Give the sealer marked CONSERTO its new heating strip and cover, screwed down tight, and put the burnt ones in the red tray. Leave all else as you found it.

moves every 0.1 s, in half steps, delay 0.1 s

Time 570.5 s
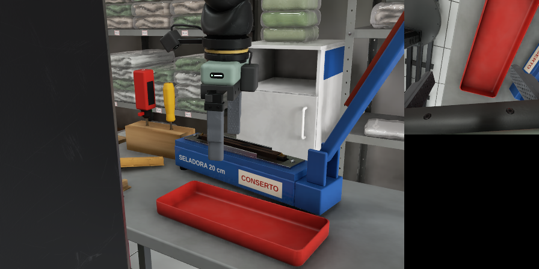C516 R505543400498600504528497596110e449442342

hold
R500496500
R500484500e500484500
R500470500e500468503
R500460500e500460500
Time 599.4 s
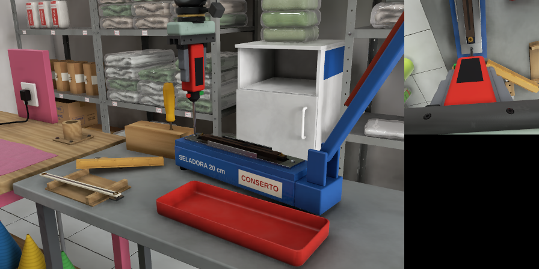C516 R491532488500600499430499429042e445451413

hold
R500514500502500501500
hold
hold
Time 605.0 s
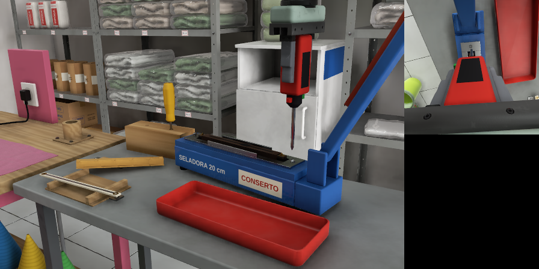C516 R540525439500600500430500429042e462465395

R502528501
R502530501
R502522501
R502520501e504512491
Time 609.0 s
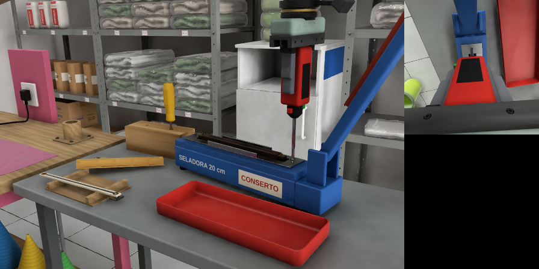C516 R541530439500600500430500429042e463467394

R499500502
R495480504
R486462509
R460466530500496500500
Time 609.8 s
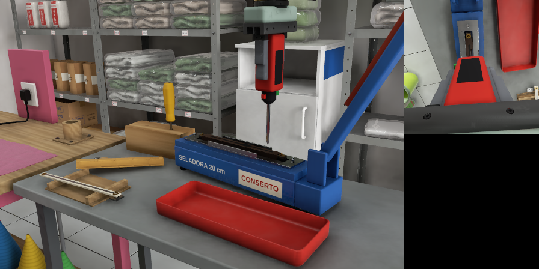C516 R527525450500600500432500426042e456455395

R416498565500492500500
R415498566500494500500
R415498566500494500500
R416498565500492500500e476482522
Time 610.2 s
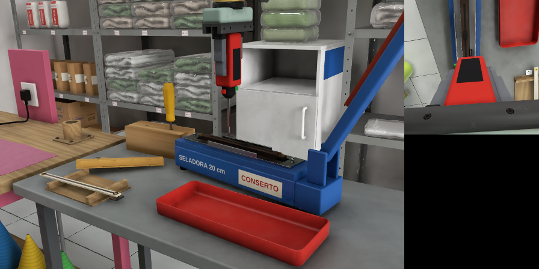C516 R508525465500600500436500423042e449447399

R416498565500492500500
R416500565500494500500
R415498566500494500500
R415498566502492501500
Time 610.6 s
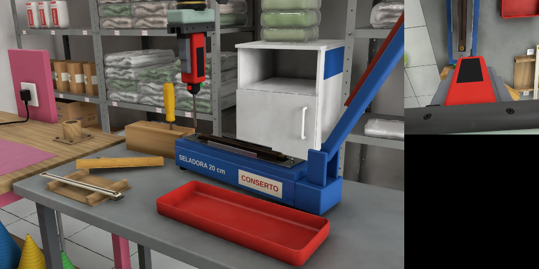C516 R489525479500600500441500419042e443443405

R416498565502494501500
R416498565500496500500
R415498563500496500500
R418500566
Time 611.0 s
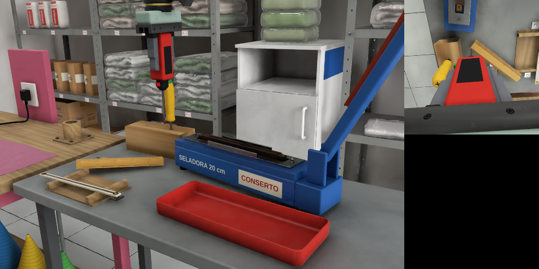C516 R470525494500600500444500417042e437442413

R427502573
R458510586
R487516593
R507516580
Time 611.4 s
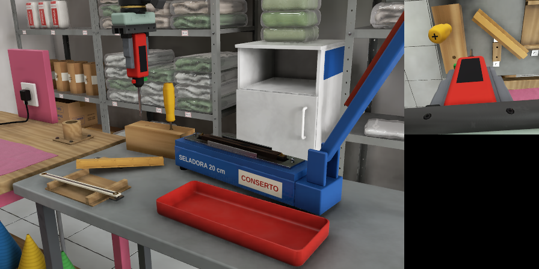C516 R455526511500600500445500416042e432447426

R511512558
R508504529
R504500508
hold
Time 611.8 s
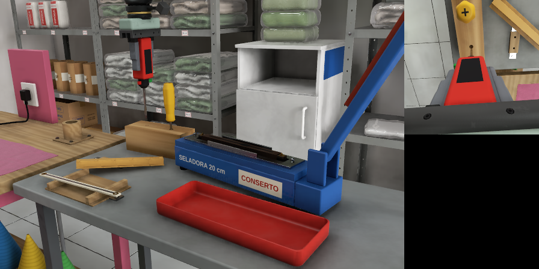C516 R457529524500600500445500416042e430460438

hold
R500516500
R500532497e513512500
R501536498
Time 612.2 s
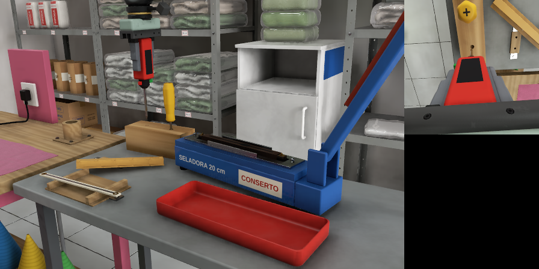C516 R457530524500600501445500416042e430460438

R500534500
R500544500
R500558500
R500582500
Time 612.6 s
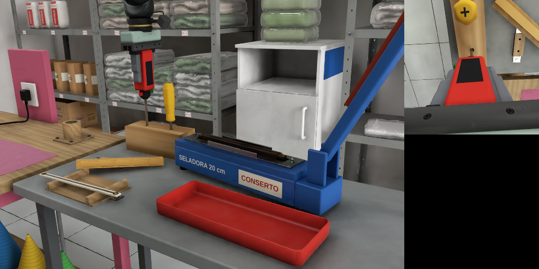C516 R457537524500600501445501416042e432463439

R499600502
R500558500
hold
hold
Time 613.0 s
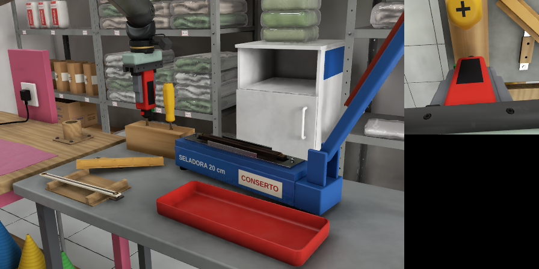C516 R457550524500600501445501416042e433468440

hold
hold
hold
R500500500500500500528
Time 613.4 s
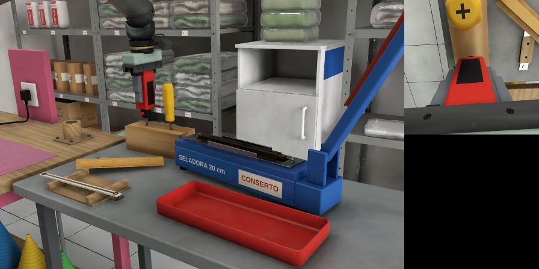C516 R457551524500600501445501416042e434467440

hold
R500500500
hold
hold
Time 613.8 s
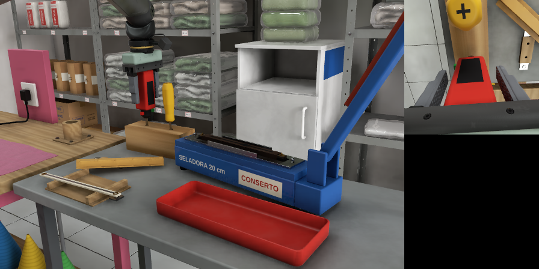C516 R457550524500600501445501416070e433467440

hold
R500476500
R500446500
R500422500
R501408498
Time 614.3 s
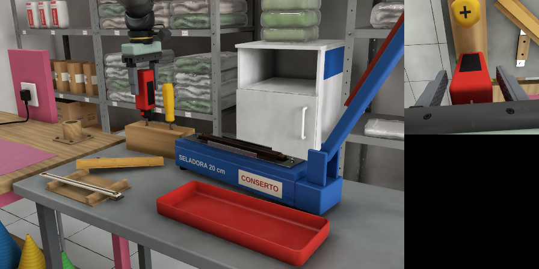C516 R457542524500600501445501416070e433465439

R509404492498502499500
R520416480497506498500
R541460456494514495500
R562504434490520493500
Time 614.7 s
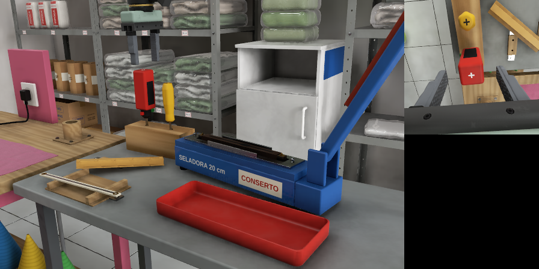C516 R460524521502600499442500418070e430458437

R570524427490520490500e526486465
R570530427490522490460
R566538429490522490460
R559548435492518491460
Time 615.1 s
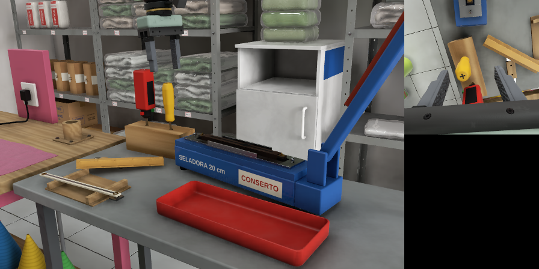C516 R475529505508599491429499429049e435454429

R549566445492514494490
R542580454494512495500
R535588464496510495500
R532584467496508495500
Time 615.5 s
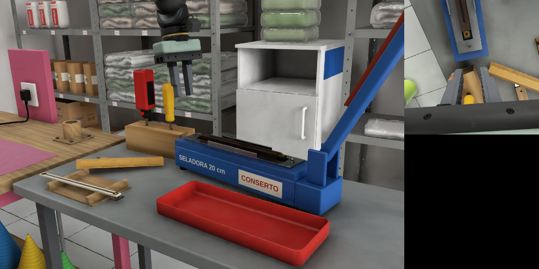C516 R486545493511598485422499437024e440456426

R527566470
R522546477
R512522487
R504508495
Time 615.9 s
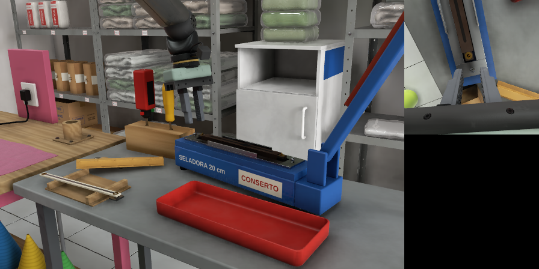C516 R492558487512598483420500439024e444462426

hold
hold
R500516500500502500496
R500532500
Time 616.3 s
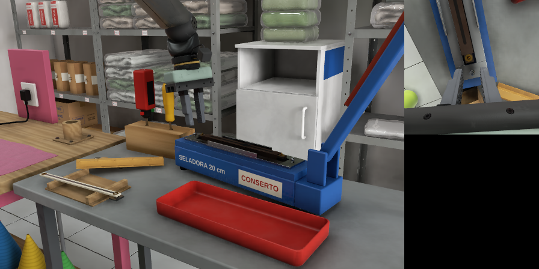C516 R492559487512598483420500439024e444462426

R500534500
R499524502
R497514500
hold
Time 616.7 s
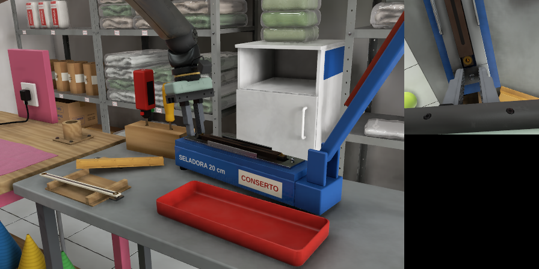C516 R492565487512598483420500440020e445466427

R500498500
R500498500500500500480
R500500500
hold
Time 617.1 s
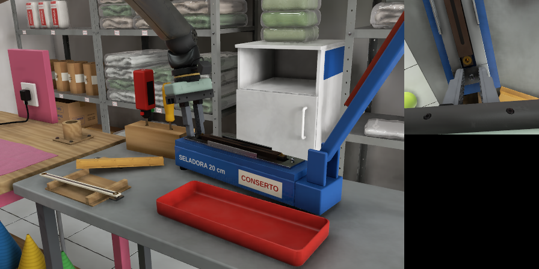C516 R492565487512598483420500440008e445466427

hold
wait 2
R500488500
R500472500
R491450498e495470484
